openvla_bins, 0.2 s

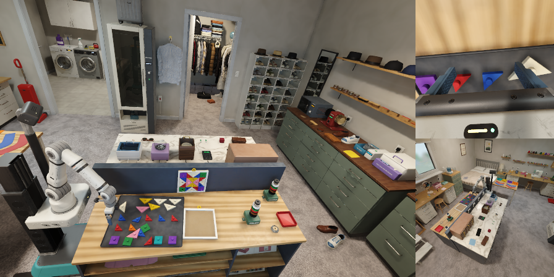R -640 523 1293, -12 84 53, -7 -54 84, 110. Base. Camera 1255, 13 -84 -53

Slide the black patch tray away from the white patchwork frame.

127 130 129 128 128 128 255 128 128 128
